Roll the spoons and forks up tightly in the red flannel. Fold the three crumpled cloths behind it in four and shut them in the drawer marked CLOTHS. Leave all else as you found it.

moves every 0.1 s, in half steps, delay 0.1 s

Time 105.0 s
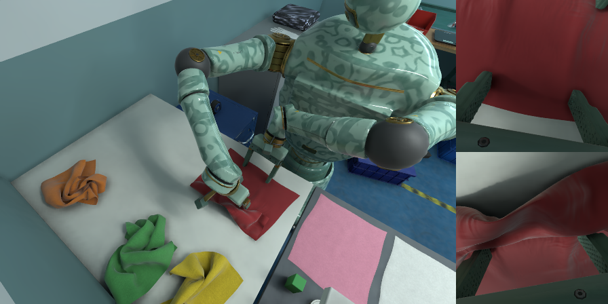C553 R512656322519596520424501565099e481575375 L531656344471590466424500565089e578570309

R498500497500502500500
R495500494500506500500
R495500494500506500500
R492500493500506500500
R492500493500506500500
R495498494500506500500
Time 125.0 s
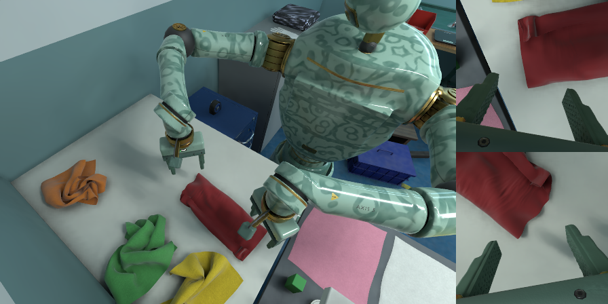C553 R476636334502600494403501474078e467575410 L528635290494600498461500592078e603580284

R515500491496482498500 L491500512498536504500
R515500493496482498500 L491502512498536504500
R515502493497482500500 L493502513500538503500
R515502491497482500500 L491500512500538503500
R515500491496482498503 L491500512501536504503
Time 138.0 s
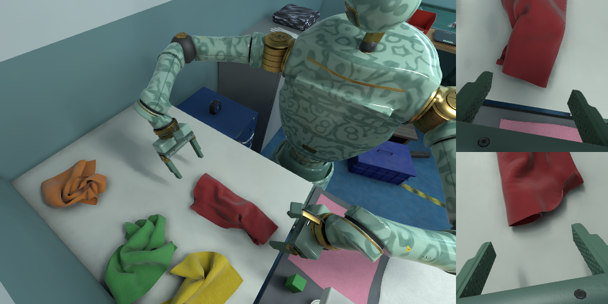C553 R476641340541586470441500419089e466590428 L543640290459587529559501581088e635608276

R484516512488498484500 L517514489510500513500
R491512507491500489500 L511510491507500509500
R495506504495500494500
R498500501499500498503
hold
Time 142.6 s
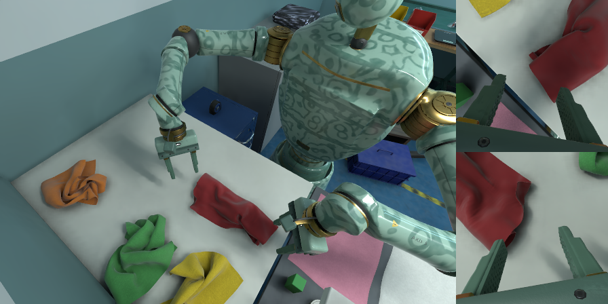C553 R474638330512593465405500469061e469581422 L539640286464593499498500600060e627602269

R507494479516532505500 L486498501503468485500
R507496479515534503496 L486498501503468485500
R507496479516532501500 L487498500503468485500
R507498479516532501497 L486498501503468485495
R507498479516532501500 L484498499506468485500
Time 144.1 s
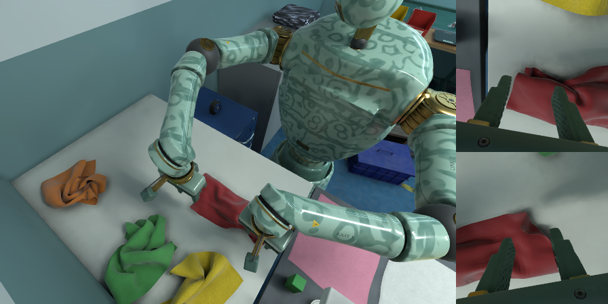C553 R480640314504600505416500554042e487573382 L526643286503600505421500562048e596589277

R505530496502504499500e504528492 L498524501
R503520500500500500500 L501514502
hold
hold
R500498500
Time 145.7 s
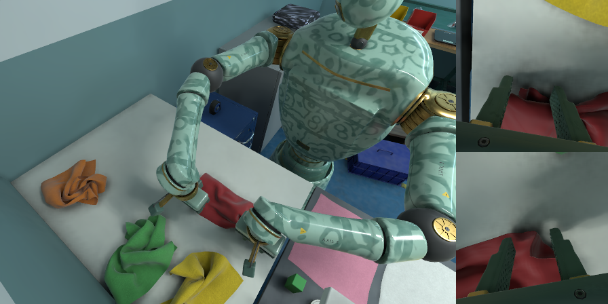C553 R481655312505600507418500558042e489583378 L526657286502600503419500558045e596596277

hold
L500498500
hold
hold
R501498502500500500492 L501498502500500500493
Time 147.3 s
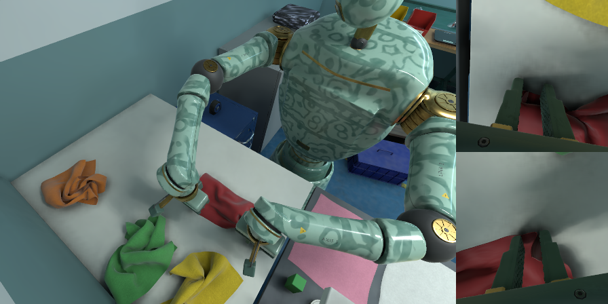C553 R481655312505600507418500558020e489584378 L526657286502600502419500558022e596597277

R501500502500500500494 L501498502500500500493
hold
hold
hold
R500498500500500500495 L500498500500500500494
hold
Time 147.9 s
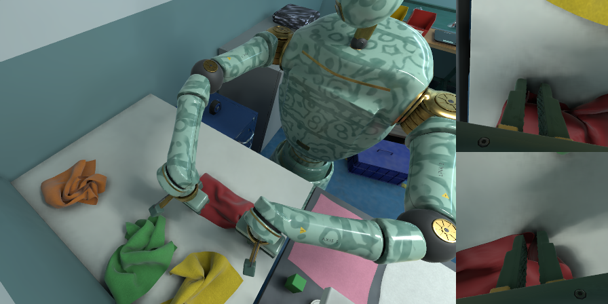C553 R481655312505600507418500558014e489584378 L526657286502600502419500558015e596597277

R503498500
hold
hold
hold
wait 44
R500498500500500500497 L501500502500500500497
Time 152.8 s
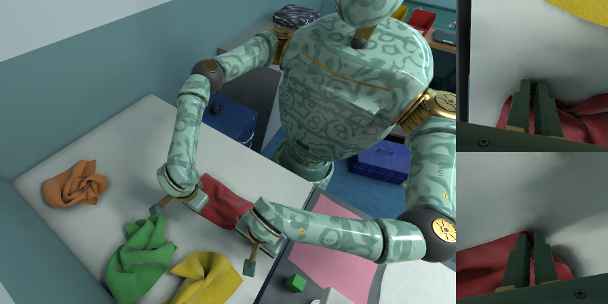C553 R481655312505600507418500558007e490584378 L526657286502600502419500558007e596597277

Le503508500
R501500502500500500497 L501498502500500500497
hold
hold
hold
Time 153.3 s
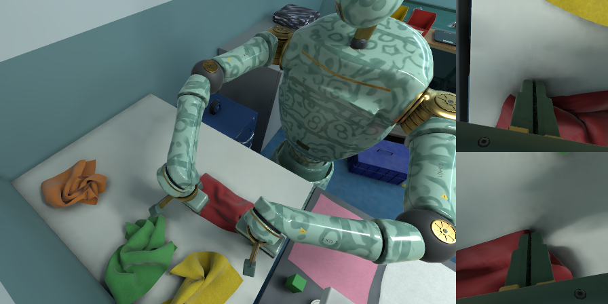C553 R481655312506600507418500558002e490584378 L526657286502600502419500558002e596597278

R498488501497500502500 L497490492
R496478501494500505500 L494480482498500501500
R491464502491500507500 L493466478497500502500
R491456505491500507500 L493456478494500505500
R493448511488500507500 L499450488492500506500
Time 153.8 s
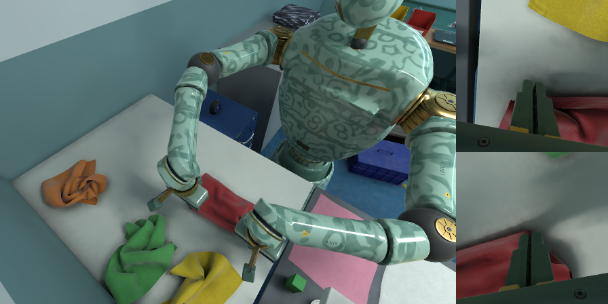C553 R480650312501600502418500558002e487581381 L524652282501600501419500558002e596595277

R497448515488500507500 L506448501492500506500
R500450520489500509500 L512448509489500506500
R503452523489500509500e482456545 L516448511488500507500
R505454526489500509500e484454548 L517450512488500507500
R506456531491502507500 L518452517488500507500
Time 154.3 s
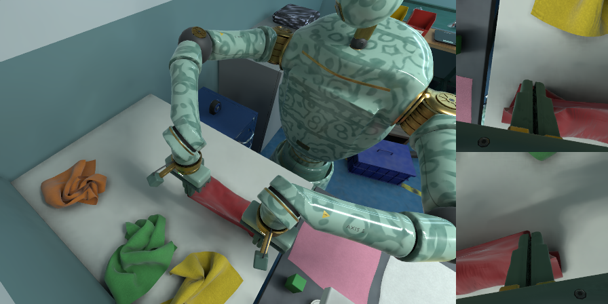C553 R480637316494599491418501557002e481570392 L526639283493599492419499558002e600587275

R507458535491502507500 L520456520488500507500
R507458535492500509500 L524458522488500507500
R508460537492500509500 L528460524489500506500
R511464540492502509500 L530464525488500504500
R512468541492502509500 L531468527490500503500
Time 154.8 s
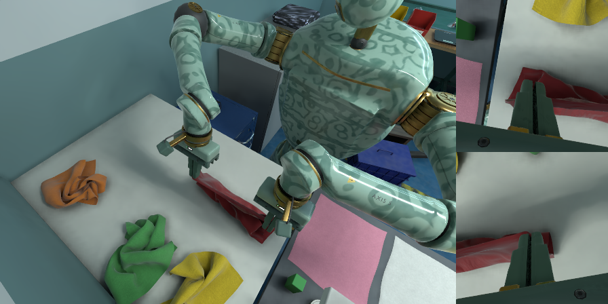C553 R483626324489597480418502557002e478560405 L531627289485597482419498558002e605579273

R513470543493502508500 L533470530490500503500
R513472543495504509500 L535476531490500503500
R514476545493504511500 L536480533488500501500
R517480545493502511500 L537482535487500503500e505474504
R518484547491502512500 L537486535487500503500
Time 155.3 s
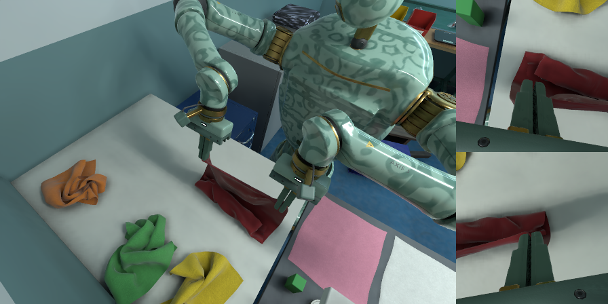C553 R489619335483594472418502557002e476555417 L537620299478594474419497558002e609571273

R518486547491504512500 L537490535487500503500
R518490547493504511500 L537492535487500503500
R515492542493504511500 L535494531488500501500
R513494536495504509500 L531498527490500500500
R508498529496504508500 L526500520492498499500
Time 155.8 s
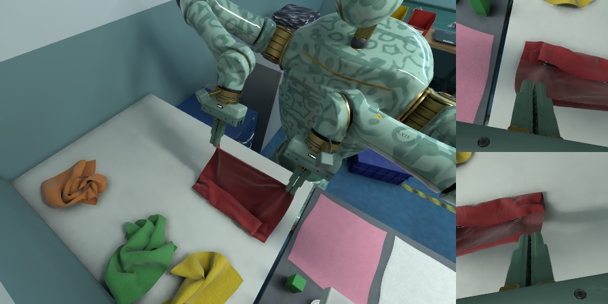C553 R497616345477590463418502557002e476552428 L545617309472589465419497558002e609564274

R502500522 L520500512493498498500
R495500514 L516502505495500496500
R492498506501504504500
R491498505
hold
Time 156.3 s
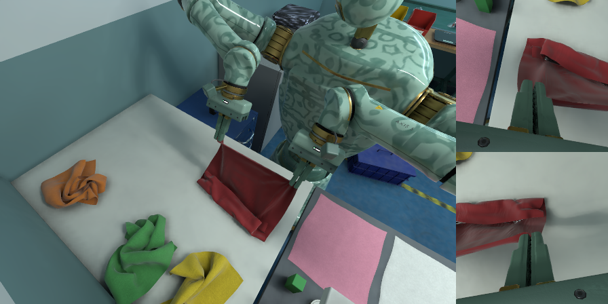C553 R499616348475588460418502557002e477551431 L547617312470588463419497558002e607561276

L508502497
hold
R491500505 L506502495
R500502500 L498504497
R509504495 L490508500
R508504497 L493506501
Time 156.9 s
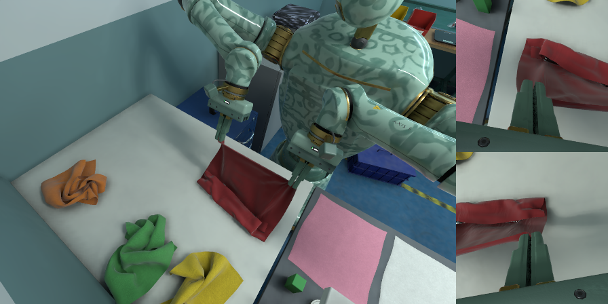C553 R500616348474588461418502557002e477551431 L546617312471588462419498558002e607561276

L497502500
hold
R497498502501500502500
hold
hold
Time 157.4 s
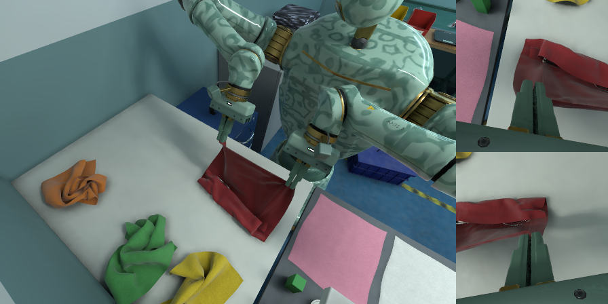C553 R501616348474588461418501557002e477550429 L545618312472588462419499558002e605561277

R494498495503506500500 L494498492500504497500
R488498491504512499500 L484496482504510495500e509530485
R483498485506518495500 L474496470506516495500e515544481
R477498480508520494500 L467498465508518494500
R473498478509518495500 L463498463507516492500
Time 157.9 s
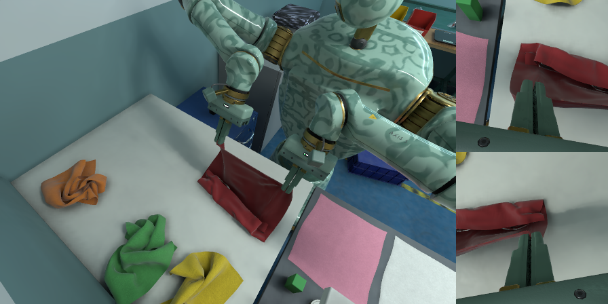C553 R498616345473590466423501564002e478549426 L541617307471590467424499565002e606566275

R472500476509514495500 L462498461507514492500
R469502473508508494500 L464500460507508492500
R465502469508504494500 L464504460507504492500
R463506468508502494500 L463508463507502492500
R461512467509502493500 L465512464507500492500
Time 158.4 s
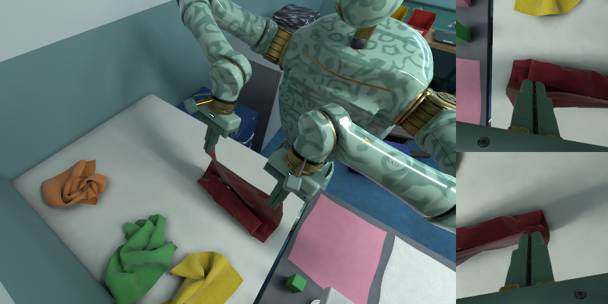C553 R491617338476594475429501570002e479549419 L531618297476594476429500571002e606573273

R460514465509502493500 L465514464507500492500
R460516465508500494500 L467516465507500492500
R461520467508500494500 L467518465507500492500
R463522468508502494500 L469522466507500492500
R465526469508502494500 L467528467507502492500
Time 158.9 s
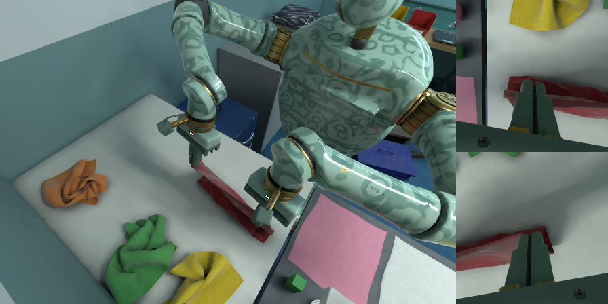C553 R482621328484597483429501570002e478555410 L522622288483597483429500570002e600577275

R467532470508500494500 L470532468507500492500
R468536472508500494500 L471536469507500492500
R469538473508500494500 L474538472507500492500
R472542476508502494500 L475540474507500492500
R474542480508502494500 L478542474507500492500
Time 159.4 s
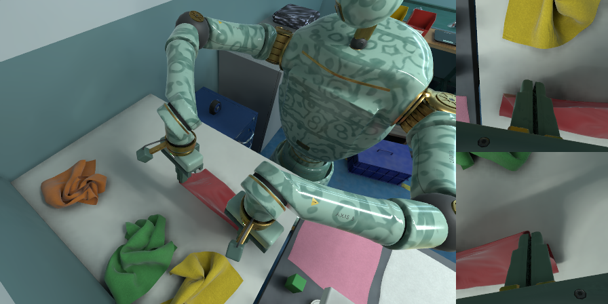C553 R474630320491599490429501570002e479563399 L514631280490599490429500570002e592583279

R478538482508500494500 L481540479507500492500
R483534485506500495500 L486534485505500494500
R488528491505500496500 L491526489504502495500
R492520496504500499500 L495520491
R494510499 L499512496502500499500
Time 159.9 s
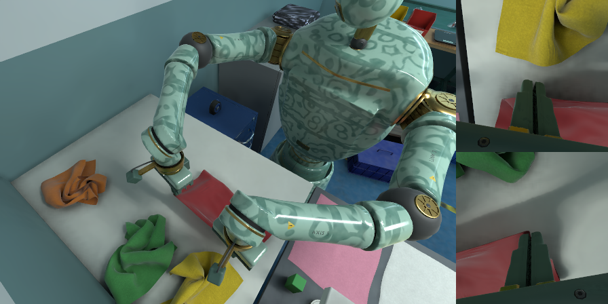C553 R470639316497600495429501570002e481572391 L509640276495600496429500571002e584588284

hold
hold
R498500501502502499500
hold
hold
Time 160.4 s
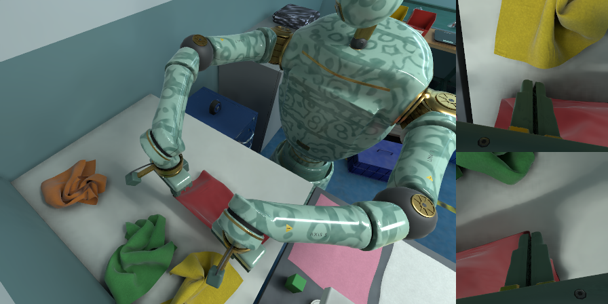C553 R469640316497600496429501571002e482573389 L509641276495600497429499570002e583589285

R497506500 L502504499
R496514498 L502510499500500497500
R494522495503500500500 L501518502
R492526493503500498500 L501520502502500496500
R494528492503500498500 L501522502
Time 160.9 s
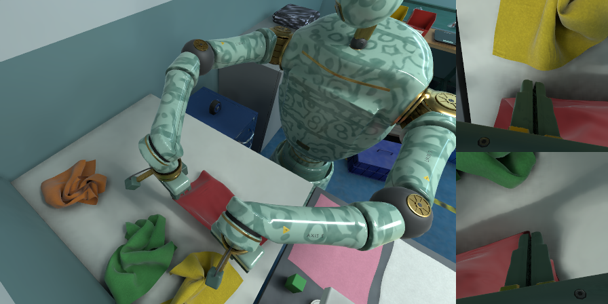C553 R469643315498600497429500570002e483576388 L509643276497600497429500570002e583590286

R491526492503500498500 L501522502502502496500
R494524492 L501520502503502498500
R495520494503500500500 L501516502503500498500
R496514495 L501510502
R498508497 L501506502
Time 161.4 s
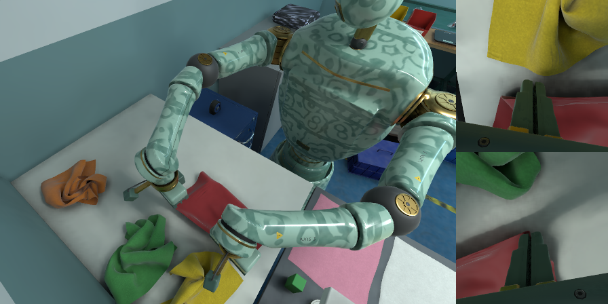C553 R467650312500600500429500570002e486582382 L509648276499600500429499571002e581593287

R499504498500502500500 L501504502
hold
R501498502500500500500
R501498502
hold
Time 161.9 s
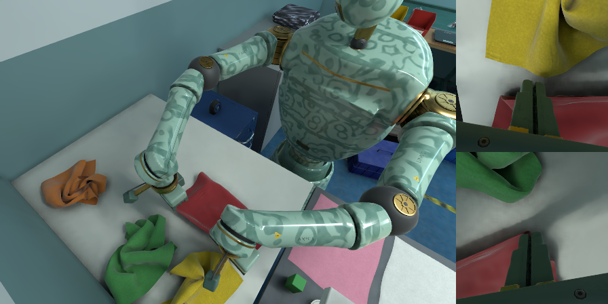C553 R467651312500600500429500570002e487583381 L509649277499600500429499571002e581594288

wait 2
R500498503500500500510 L503498500500500500510
R500498503500500500507 L503498500500500500507
R500498500500500500510 L501498502500500500515
R500498500 L503498500
R498498504500500500522 L504498499500500500518
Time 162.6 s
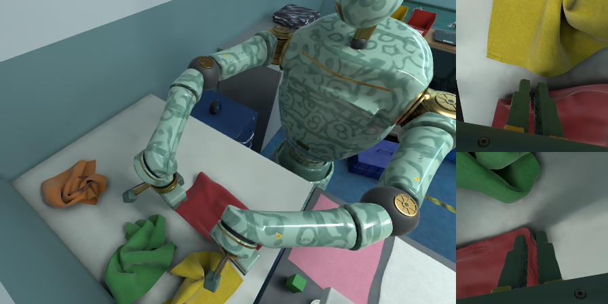C553 R466651312500600500429500570012e487583381 L509649276499600500429499570016e581594288

R495488509498496501500 L510488497500506500500
R494474515498488501522e486474521 L514474499498512501505
R494460522497480502500 L522460503495522504500
R496452528495470504507 L529454505495530506507
R501458530492466506500 L531460507495534506500
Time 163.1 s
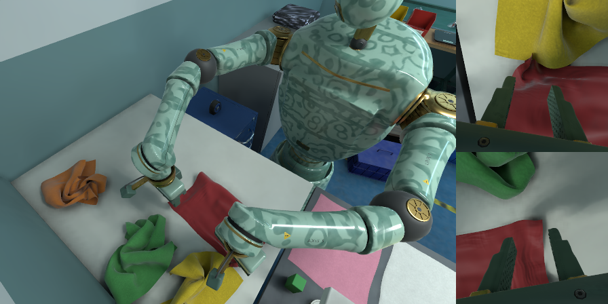C553 R465646315499600498423500564039e484579385 L512645276498600498436500576039e585592284

R506472531492466506506 L533474507493534508506
R512484531491466505500 L536484510495534509500
R516488533488466504506 L539488511496534511506
R519490534485466504500 L539490511495534514500
R520492535485468504506 L538490513497532515505
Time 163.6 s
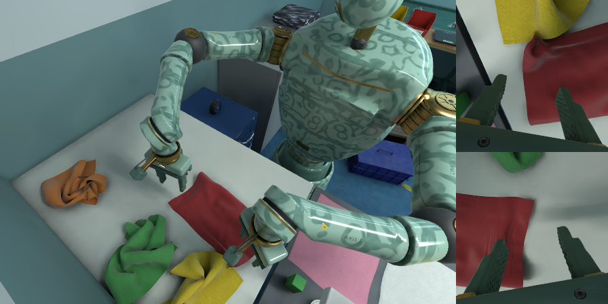C553 R467639323495599489407500537058e476574401 L521638278488599495462500593058e599592275

R520494535487468503500 L538492513497532515500
R521494534486468501504 L537494512497532515505
R521496534486468501500 L536496510498532514500
R519496534484468499504 L532496508499532516504
R515496529484468499500 L528498506501534514500
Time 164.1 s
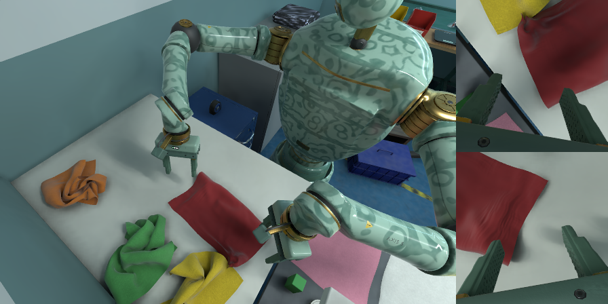C553 R471637332498596474400500508068e470576419 L531636281473596497491501600068e615597270

R512498526486466498504 L525500506501534514503
R510500523488466497500 L521500504503534513500
R510504523488466497503e499516541 L520502502503532513503e536528505
R509506521486466495500 L518504504503532513500
R507506522486466495503 L518506504504534512503
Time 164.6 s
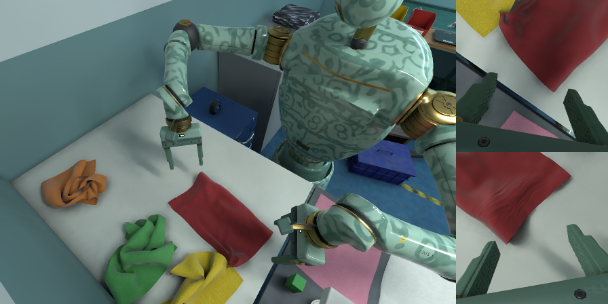C553 R474637339509592462403500477079e469581432 L537636282462592508522501597078e627603270

R506508521488466494500 L517508502506534511500
R506510518489466493500 L514510499506534511503
R506512518491466495500 L513512500506534511500
R505512516491466495503 L511514501506534511500
R504512515491470495500 L510514500505530509500
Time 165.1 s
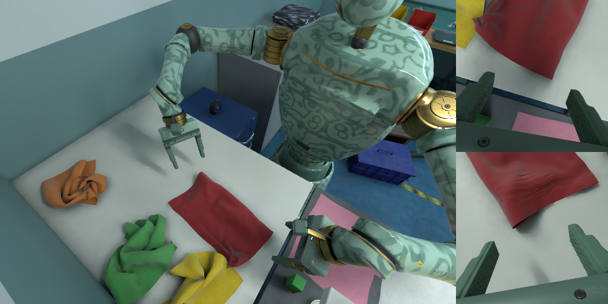C553 R476640344526587458415500448082e469587439 L541639283458587525552500586084e634609271

R501512512492474493500 L507512499505526506500
R502510509494478495500 L506508501504522505500
R502508506498484497500 L503506500504516505500
R501504504499492498500 L503504500502508503500
hold
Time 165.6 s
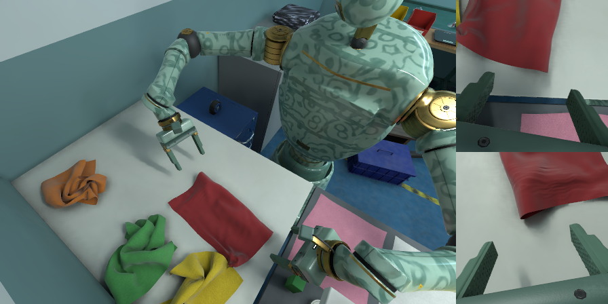C553 R476643347539583460428500430085e469591440 L543642283460583539570501572084e634612272

hold
R507496489505498506496 L492500509492498493495
R514494479513494513492 L483500518487496487500
R521492468519492521493 L477500526481494479492
R524494466524494524493e498462426 L475504530476492476500
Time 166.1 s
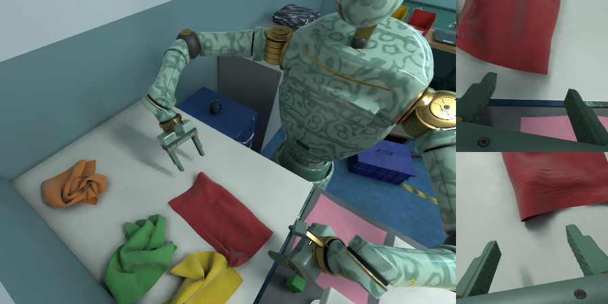C553 R478643345537586465431500428077e469590436 L541642285463586535569500572079e631611272

R524498466526496528500 L476508528474494472495
R521506471525496529500 L480514523474496472494
R516524478524498527500 L485528519475498474500
R513544485522500526500 L489546516479500476500
R508552491513500517500 L493550511487500483500
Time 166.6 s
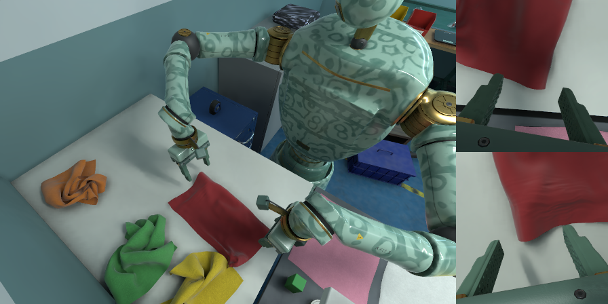C553 R483645336516598487434500425070e470582416 L535646291484598513566501575065e614605272

R505548496506500508500 L495544504492500493500
R503538500 L500532503
R503526500 L501522502
R503514500 L501510502
L501502502
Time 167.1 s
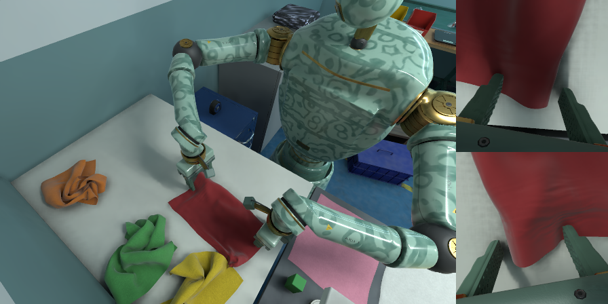C553 R485656335508599493434500425070e472586410 L534657292492599507566501575065e609608275

hold
hold
R503500500500500500488 L500500500500500500489
R504500499
hold
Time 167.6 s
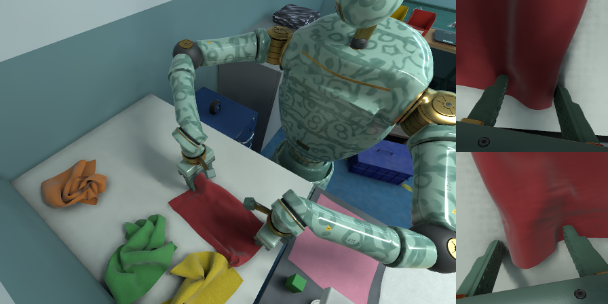C553 R485657335507599493433500425070e472586410 L534657292492599507566501575054e609608275

hold
hold
hold
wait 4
R502500499500500500494 L501498502500500500493
hold
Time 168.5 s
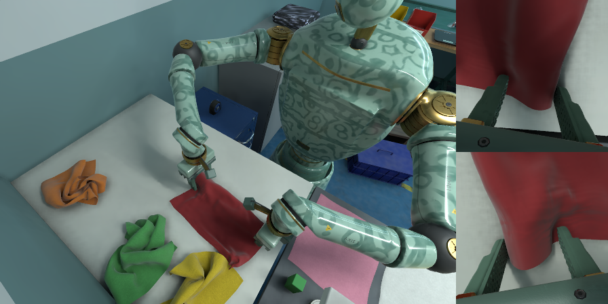C553 R485657335507599493434500425058e472586409 L534657292492599506566501575054e609608275

R501500502
hold
hold
R500500500502500499493 L500500500500500500495
hold
hold
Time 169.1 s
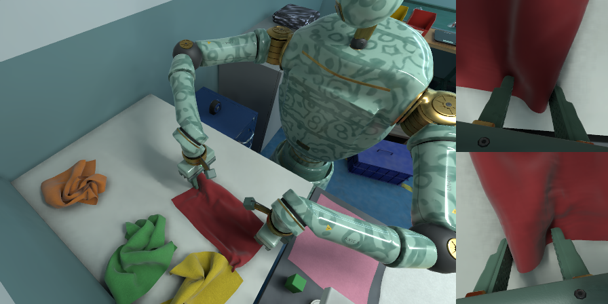C553 R485657335508599493434500425045e472586409 L534657292492599506566501575042e609608275

hold
R501500502500500500494 L501498502500500500493
hold
hold
L500500500
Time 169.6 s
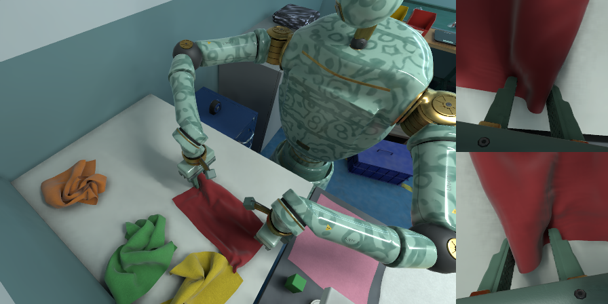C553 R485657335508599493434500425039e472586409 L534657292492599507566501575035e609608275

R500500500500500500493 L500500500500500500495
hold
hold
hold
R501500502500500500494 L501498502500500500494
hold
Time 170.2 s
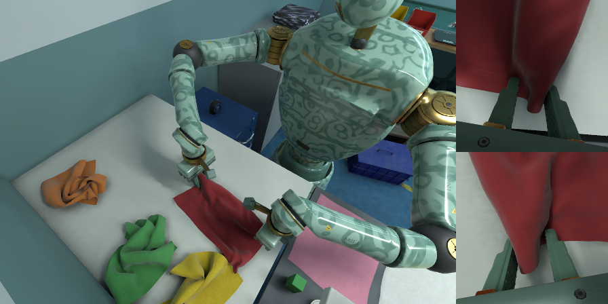C553 R485657335508599493434500425026e472586409 L534657292492599507566501575024e609608275

hold
L500500500
R501500502500500500493 L500500500500500500494
hold
hold
R502500499499500498494 L501498502500500500494
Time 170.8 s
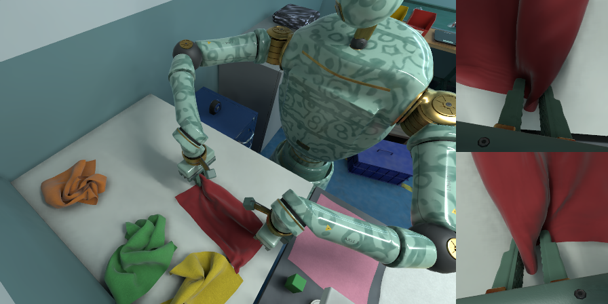C553 R485657335508599493434500425019e472586409 L534657292492599507566501575018e609608275

hold
L500500500
R501500502500500500495 L500500500500500500496
hold
hold
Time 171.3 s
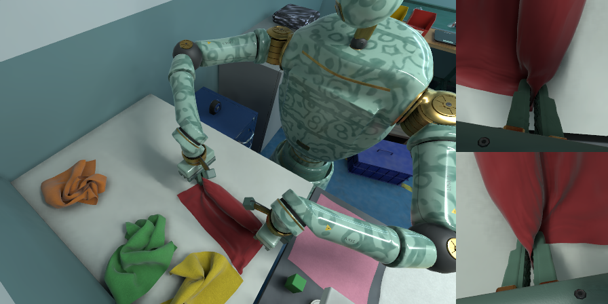C553 R485657335508599493434500425006e472586409 L534657292492599507566501575007e609608275

R500500500500500500495
hold
hold
hold
hold
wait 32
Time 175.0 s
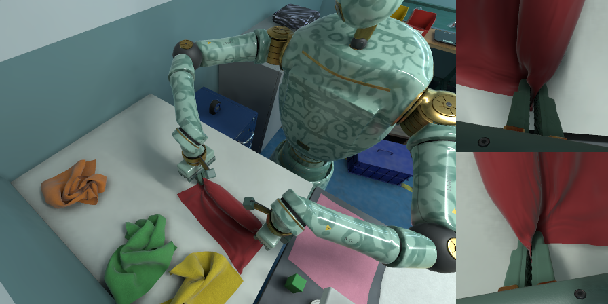C553 R485657334508599493434500425003e472586409 L534657292492599507566501575007e609608275

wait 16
R502494503 L501494502
R505488504 L501488504
R508482504 L502482506500500500495
R509478505 L502478506
R508476507 L505476506
R507476509 L507476509
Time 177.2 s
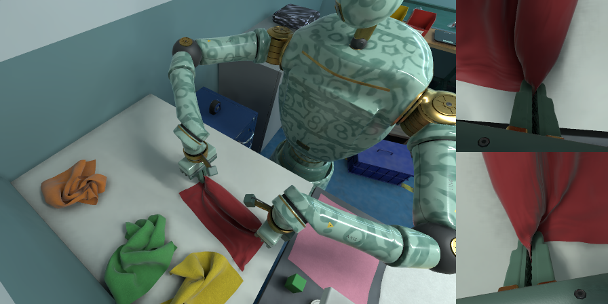C553 R487653335508599493434500425003e472584410 L534654293492599507566501575003e608606274

R507478509 L507478509
R509482508 L507482509
R506486505 L506486508
R504490505 L506490505
hold
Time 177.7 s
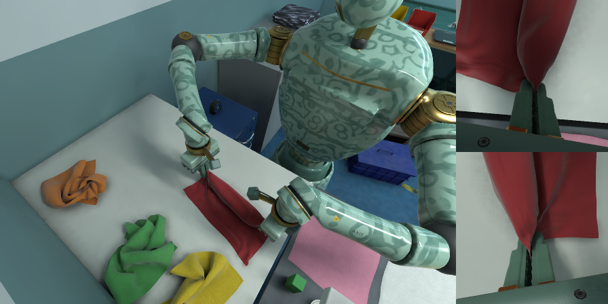C553 R488649337508599493433500425003e471582412 L535649295492599507566501575003e609603273

hold
R501498502
hold
hold
R504490505502500499500 L504490505
